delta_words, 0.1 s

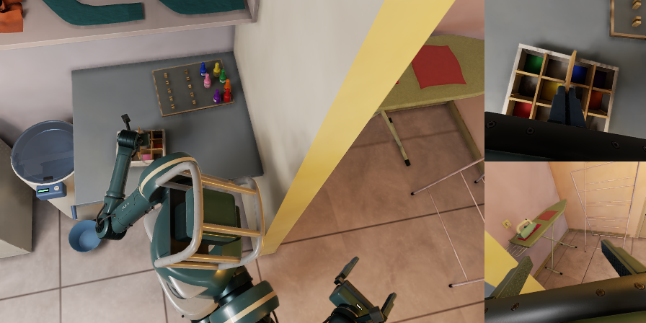R 387 949 123, 65 33 68, 71 5 -71, 110. L -330 1356 703, -5 90 43, 99 0 10, 3. Base. Camera 1433, 6 91 42, 100 -6 0

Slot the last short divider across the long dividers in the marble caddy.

R right 0 L down 13 close 3 B500500500
